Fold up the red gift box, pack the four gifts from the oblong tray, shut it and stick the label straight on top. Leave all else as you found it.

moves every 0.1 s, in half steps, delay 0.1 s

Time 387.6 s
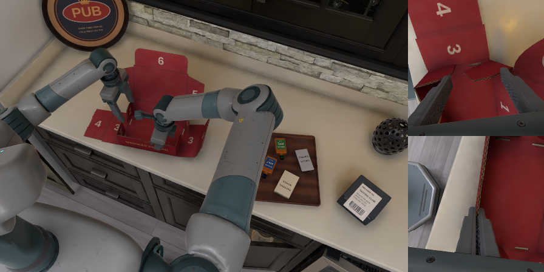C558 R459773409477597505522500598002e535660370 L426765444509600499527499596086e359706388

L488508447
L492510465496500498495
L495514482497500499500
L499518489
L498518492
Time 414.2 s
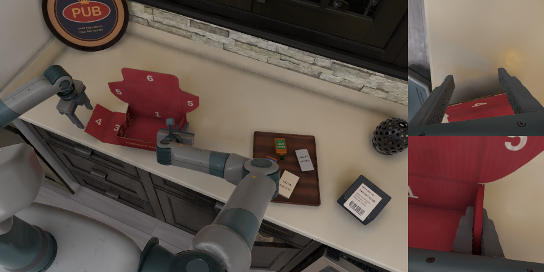C558 R483779439516558580598500481009e542710348 L384776444502600509524491597078e327704374

L552480491509504500500
L558492497535512496500
L561510502559520494508
L556510505575526494500e455534433
L550494511582528495504e457536428
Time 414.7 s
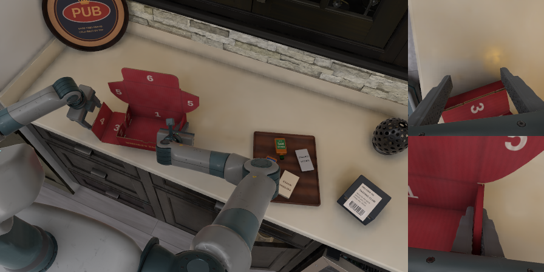C558 R483779439516558580598500481010e542710348 L395775444505595532530468590086e327707371

L550480511582528499500e470542430
L552470510580526503500e489554432
L548470507566520504500e501550444
L533480502540512502500
hold
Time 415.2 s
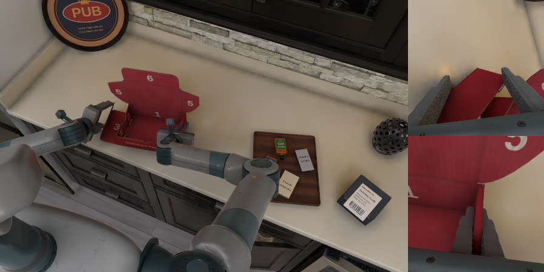C558 R483779439516558580598500481010e542710348 L405771446514562577544426551090e321717356

L507496501
hold
hold
L502500499498494488494
L501502497497486479488
L504496495497486479500
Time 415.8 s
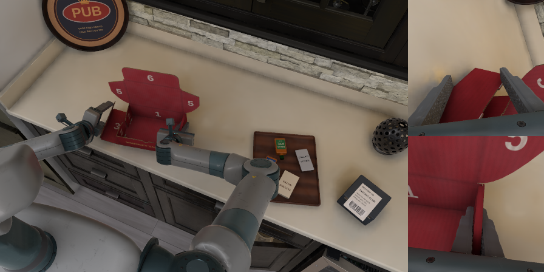C558 R483779439517558579598500479010e542710348 L405770446515559579541423549078e321719354

L509488492497492486495
L517482490499500494500
L524478489501506502495
L532474487503510510500
L534474488505512513500
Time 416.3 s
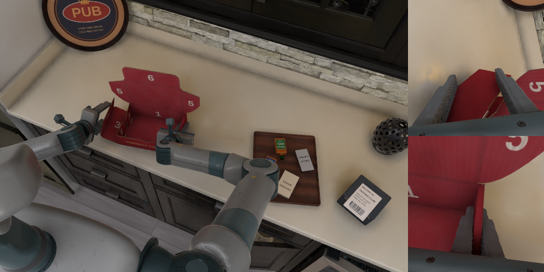C558 R483779439517558579598499479010e542710348 L406766446515558580536421550068e321720352

L530482488503510510500
hold
hold
hold
L524498493505512509500e504496511
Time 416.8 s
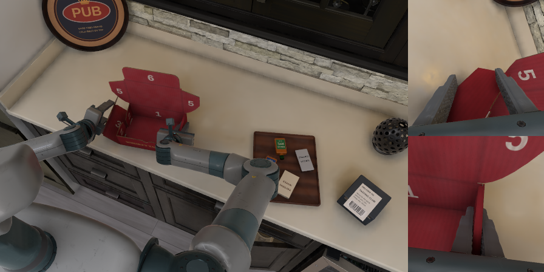C558 R483779439517558579598499479010e542710348 L409763445515556581543422546068e323720354

L538490494514522520500
L552486494522528531500
L560492496523530537500
L568508498523534549500e539508528
L571524504517536555500
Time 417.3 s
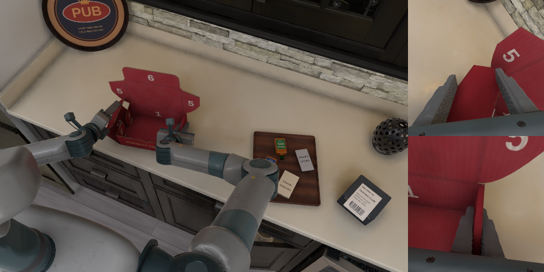C558 R484779439517558579598499479010e542710348 L416759443516548586566430527068e325720357

L559530506508528539500
L543532510502518515500
hold
hold
hold
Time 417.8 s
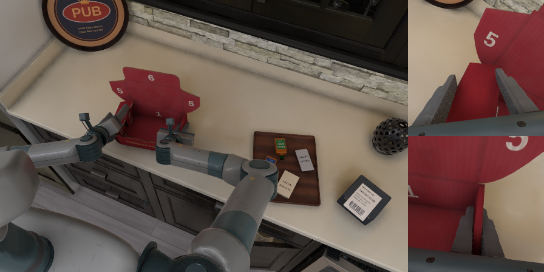C558 R484779439518558579598499479010e541710348 L421759441513546588585450514069e331720362

hold
hold
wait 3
L521522504496518505500
L519512494495528524495
L525512488494538542500
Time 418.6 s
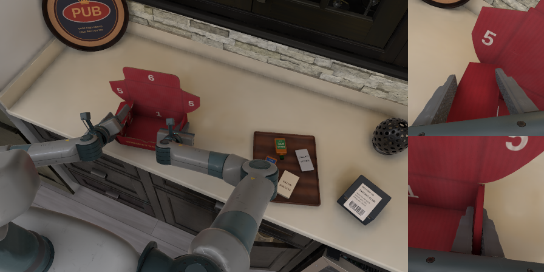C558 R484779439518558579598499479010e541710348 L422759441514548587588454511068e331720363

L532514487496542553491e504458544
L532518484494548563500e514454554
L531522485494552570500e522450559
L525524483492556576500e524448558
L520526482493560577500e524446555
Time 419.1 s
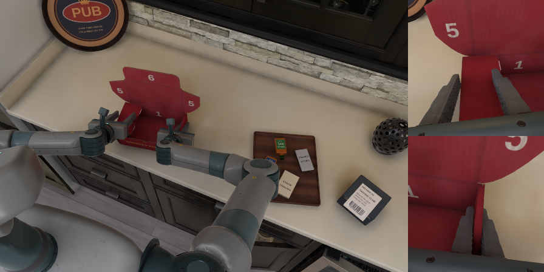C558 R484779439517558579598500479010e542710348 L428761438517559579598500479056e333711373

L514528480493564577500e522446552
L507526480495562572500e518448545
L501520486496542550500e512464530
L498514492498522524500
hold
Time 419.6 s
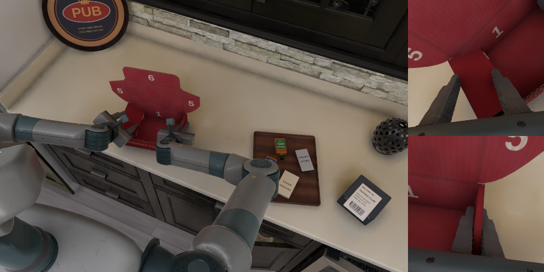C558 R484779439517558579598500479010e542710348 L431765434516568571570544443057e338699384

hold
hold
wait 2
L497508499497498502509
L492506507498500504500
L488506516497498499510
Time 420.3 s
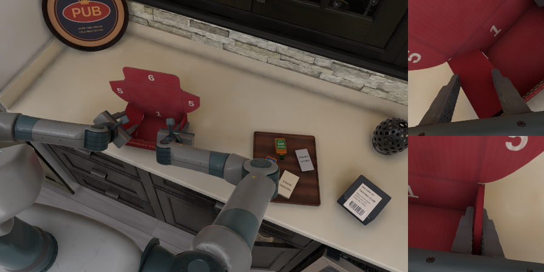C558 R484779439517558579598499479010e542710348 L431765434516569571568545442062e338699384

L483510530500478475500
L479522540498452448494
L481532548503442432500e490562453
L486538556506446434482
L490544568510458448500
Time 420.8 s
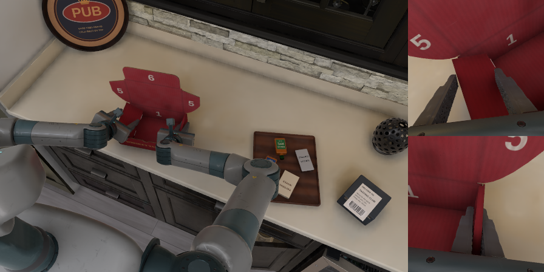C558 R484779439517558579598500479010e542710348 L429766440518564574588523458066e335704379

L496538578510472465477
L493528564
L494518542504492495473
hold
L488512520
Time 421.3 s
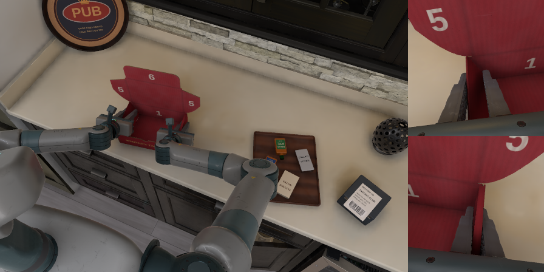C558 R484779439519558579598499478010e541710348 L430772451520556580597499476024e337713374

hold
hold
L490512519
hold
hold
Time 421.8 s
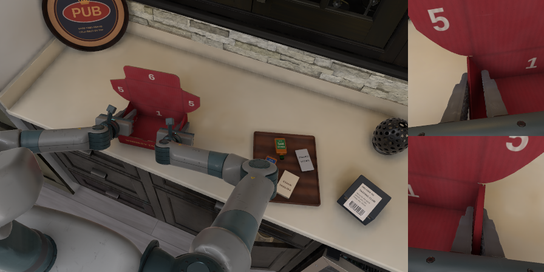C558 R484779439518558579598499478010e541710348 L429772451520556580597499476020e337713374

hold
hold
hold
hold
hold
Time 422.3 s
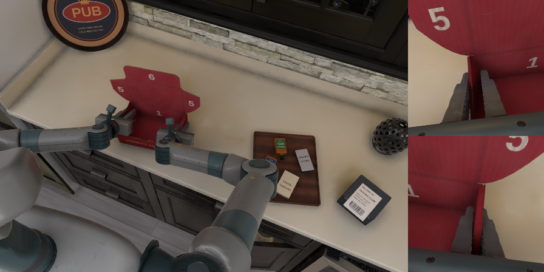C558 R484779439518558579598499478010e541710348 L429773451520556580597500476018e337712374

hold
hold
hold
hold
hold
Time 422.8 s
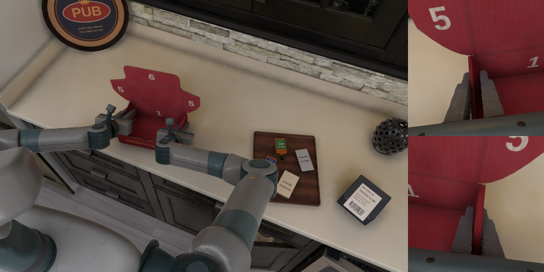C558 R484779439518558579598499478010e541710348 L429773451520557580597500476015e337712374

hold
hold
hold
hold
hold
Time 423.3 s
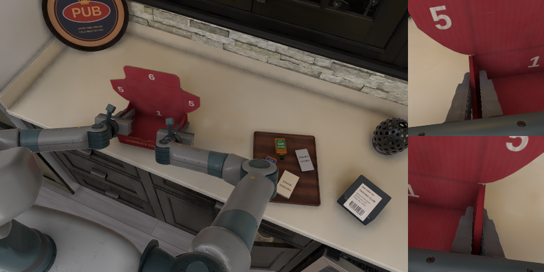C558 R484779439518558579598499478010e541710348 L428773451520557580597500476013e337712374

hold
hold
hold
hold
hold
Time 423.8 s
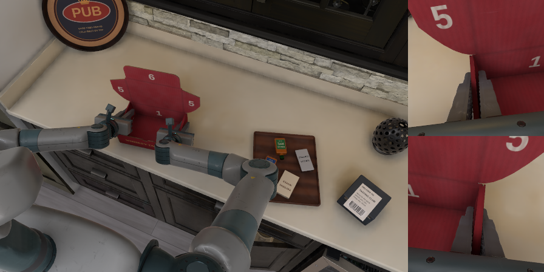C558 R484779439518558579598499478010e541710348 L428773451520557580597499476010e337712374

hold
hold
hold
hold
hold
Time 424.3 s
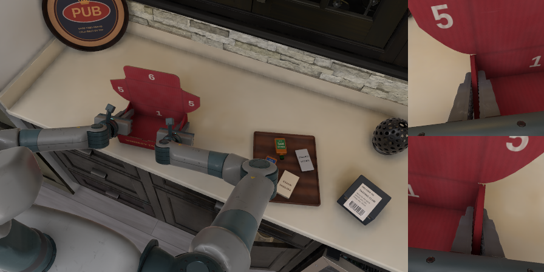C558 R484779439518558579598499478010e541710348 L428773451520557579597500476009e337712374

hold
hold
hold
hold
L504506516506496499509
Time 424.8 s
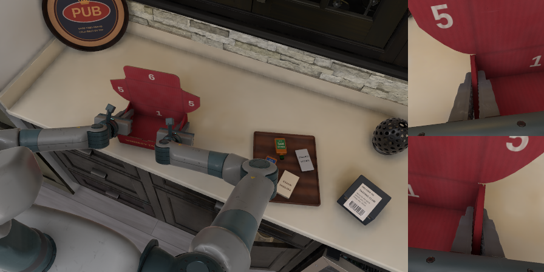C558 R484779439518558579598499478010e541710348 L428773451520557580597500476008e337712374

L504514516506498499500
L503526517506500499500e512512498
L502542512503500501509
L501554511501500502500
L500548504503498501500
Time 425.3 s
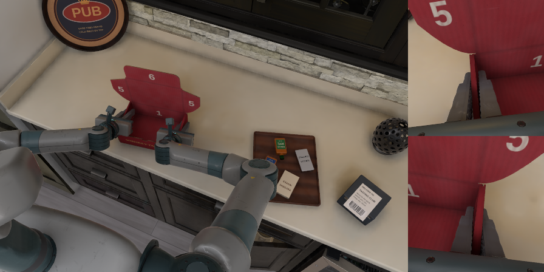C558 R484779439519558579597499478010e541710348 L428775453521555581597499476011e338713374

L500544504506498499500
L498540505512500498500
L499536507520500495500
L500532509525500495509
hold
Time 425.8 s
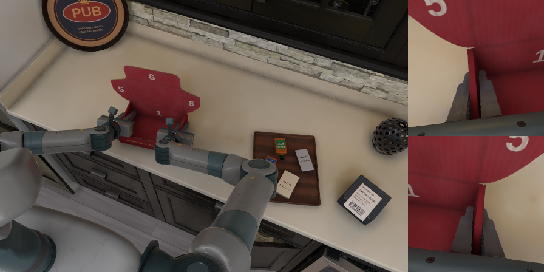C558 R484779439519558579597499478010e540710348 L429778453520555581597501475011e339714374

hold
hold
hold
hold
hold
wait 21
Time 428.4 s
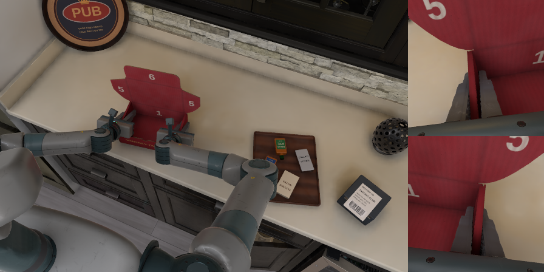C558 R484779439519558579597499478011e541710348 L429777453520553582597502475012e339715373

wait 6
R503500501509500500490e500506496 L498522504503496494490
R505490502509504500519 L498508504495498496518
R505486502510504501500 L499500503497500502500
R503480498 L498492501
R498460480 L496466489e489488501
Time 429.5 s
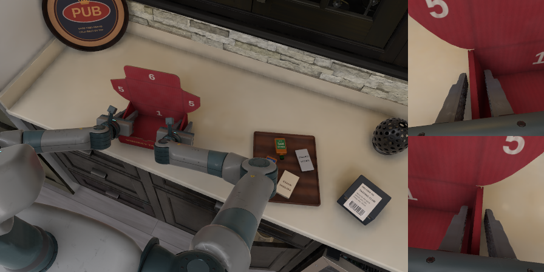C558 R485778440521557580597500475030e541710348 L429778453521557579597499475030e338714374

R491434459504500500500 L490440466e475480500
R488404438e530470504 L484408443e461468499
R493390423500500500540e539462503 L479394434501502502500e454458501
R532404415491498500540e569452488 L468400443492514509503
R575434409479498503540e600446466 L458422457480528521500
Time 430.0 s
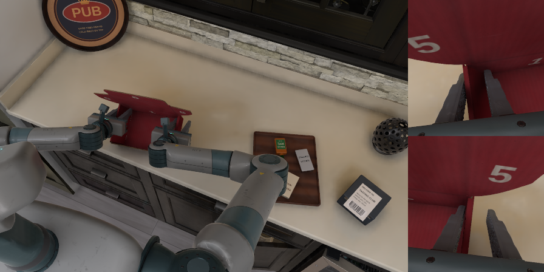C558 R483760429520556581597500476053e547706348 L425761444521556580597500475030e331708374

R608462414472496504540e619440446 L449446471469542531500
R621478418471496505540e623436433 L444462481463550537500
R641492420469500502516e621434422 L425468489458554540495
R668498419468504495500e622426410 L396470499457554545500
R500498496500498500500 L498498497499504498500
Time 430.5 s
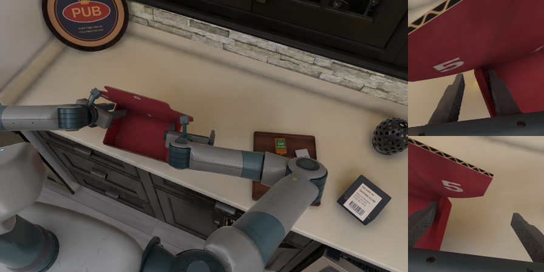C558 R493752414509568573598505482128e567695340 L423752437528572563587509451039e321689379

hold
R503496494
hold
hold
hold
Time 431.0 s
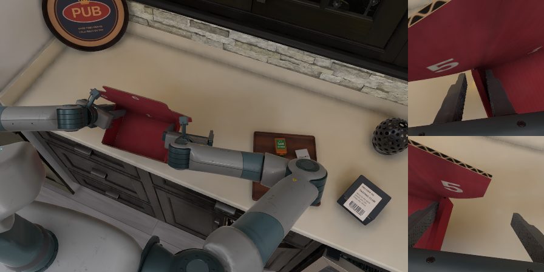C558 R492750414508567573598506484128e567695339 L424751437530572563586508450033e321689378

L493500504
hold
hold
hold
L492498502499500503497
R511500499
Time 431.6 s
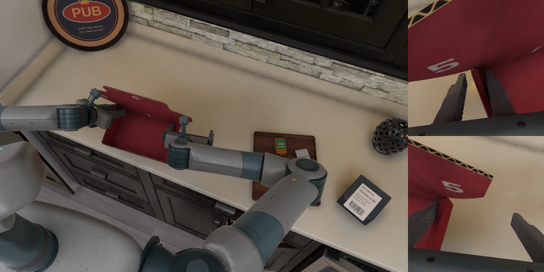C558 R492751414508568573598506484128e567695339 L424751437531572562586507449033e321689378

R514502501497500499500 L491500505498500501497
R515502506495500498500 L492502507497500502500
R517504509492500498500 L493506513494500501497
R520506514489500497500e504476511 L496510518489498501500
R525512525486500499500e505470513 L500522525485498502497
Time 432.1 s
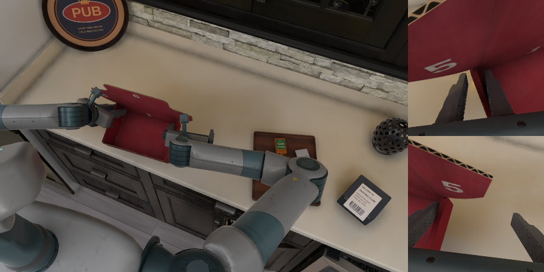C558 R492751415508569572599506484128e567694340 L424752437530573561586507450030e322689379

R529520532481500499500 L503532530482498501500
R532530540476498498500 L506544536477498499497
R534538543473498497500 L507554537475498500500e539494528
R535544545474498499500 L507562537473496501497
R533550541474498499500 L504564535475496500500
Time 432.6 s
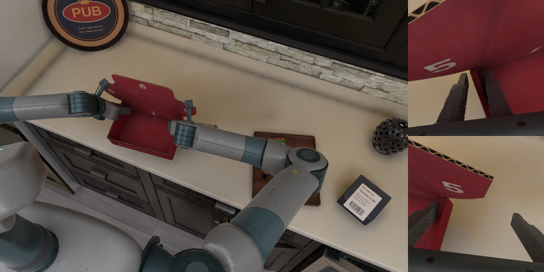C558 R496756423507579561599503485128e566689344 L428760444529582550587499451028e328689384

R531552535478498498500 L502562529478498501497
R529548527483498498500 L499556523482498501500
R526540517487498498500 L495548516487500501497
R522532511492500498500 L493538511493500499497
R518522504495500498500 L488526507496500500497
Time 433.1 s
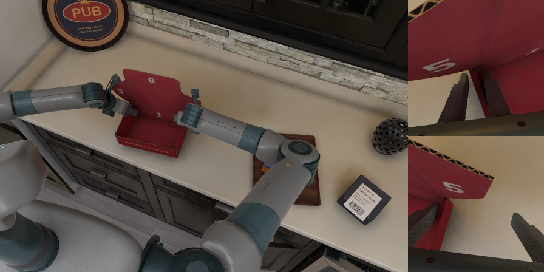C558 R499767431505588548599501487128e561688348 L431774450528589537588492454026e338691388

R518516499 L486516503498500501497
R517508497 L486506503500500500497
hold
L485504502501500502497
hold
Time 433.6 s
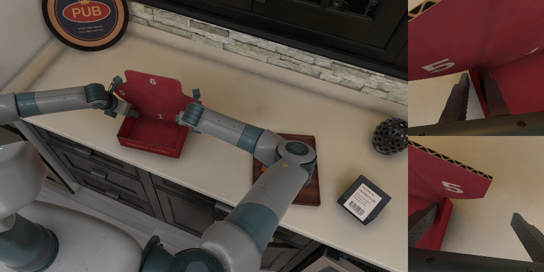C558 R500770432505589546599501487128e560689349 L431777450528589536588491454024e340693388

L483504503500500500497
hold
L483504503500502500497
hold
L483504503501502502497
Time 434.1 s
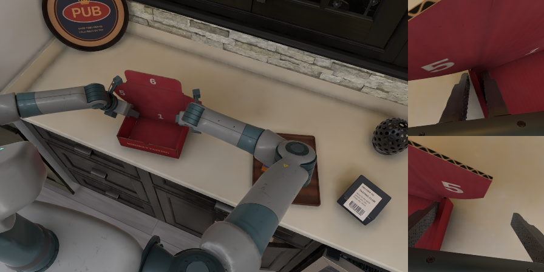C558 R500770432505589546599501487128e560689349 L431777450528589536588491454023e340693388

hold
L483504503500500500497
hold
L483502503500500500519
R512502498e498494505
R506502499 L486500503
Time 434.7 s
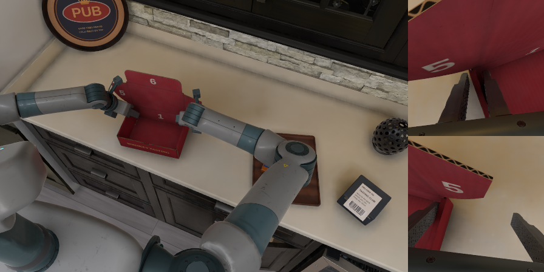C558 R500770432505589546599501487128e560689349 L430777450527589536589492455040e340693388

R495500498 L495496498
R489498497 L494494497
R490498499
hold
hold
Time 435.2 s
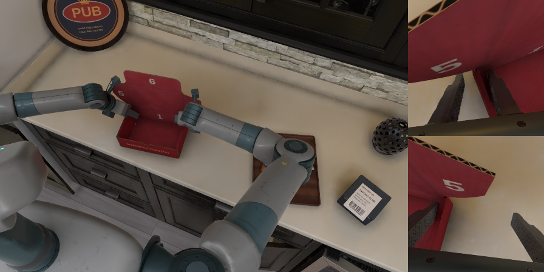C558 R499770432506589546599500487128e559689350 L429777450527589536588491454042e338693388

R501496497
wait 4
R502496496 L501496497
hold
hold
hold
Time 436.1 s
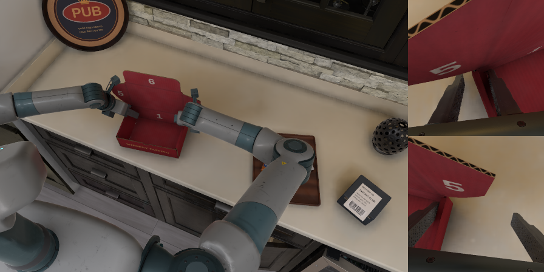C558 R499770432506589546599500487128e559689350 L429777450528589536588491454042e338692388

R491514489 L500498496
R484532484
R479550480
R484554484 L501498497503498501494
R489550488e480528497 L500498496520490498500
R495542491e482520501 L500498491538482494500
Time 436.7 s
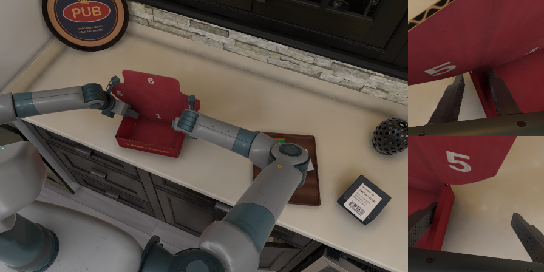C558 R496777430506589546599500487128e557694349 L429777450527589536589491454040e338693388

R498524492 L499498489551474492500
R499510494 L500496491556472489488
R500506496 L500496496558472488500e511590443
L500498500554474490476
L500498500537482493500
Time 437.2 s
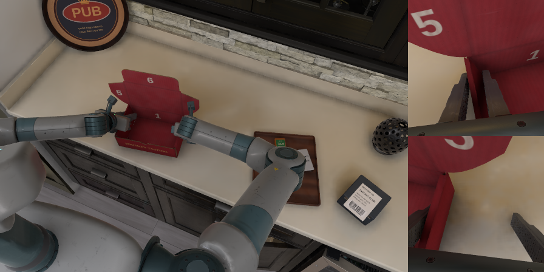C558 R495782429505588546599501487128e555696348 L429777449522569569595499470024e336707377

L505502497520494495500
hold
hold
hold
hold
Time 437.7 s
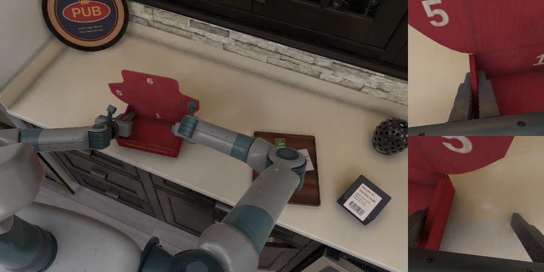C558 R495782429504589546599502487127e556696348 L428776449518561577597500477008e337712374

L503504498517498497507
L499508498
L499522498
L500532496
L500540496507498501500
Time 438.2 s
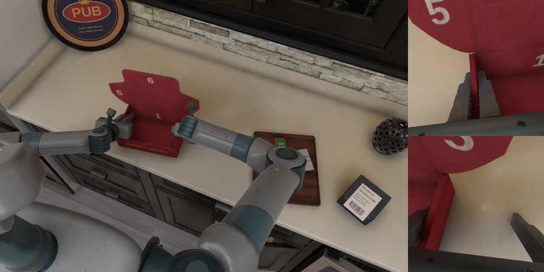C558 R495782429505589546599502487128e556696348 L428776450519556580597500477009e337714372

L498546497509498500500
L499546498509498500500
L499544498512500498500
L500542500515500498507
hold
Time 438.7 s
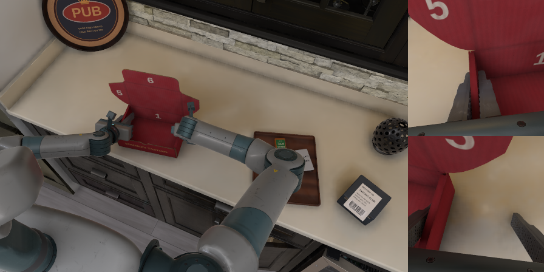C558 R495782429505588547599501487128e555696348 L428777449519554582597500477010e337716371

hold
hold
hold
hold
L499520498505498497520
L500504496496496498500
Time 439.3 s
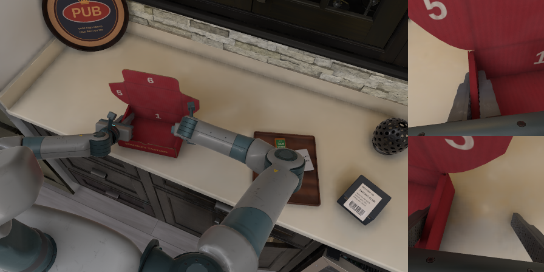C558 R495782429505588546599501487128e555696348 L428777450519553582597502476009e337716371

L500494496500498500500e500496504
L502482499
hold
hold
hold
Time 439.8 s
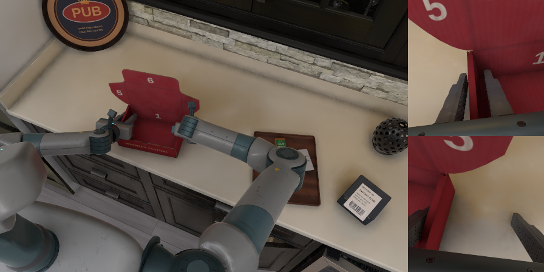C558 R495782429504589546599502487128e556696348 L428777449518556580597501477029e337715372

L499498498
hold
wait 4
L500500500
hold
hold
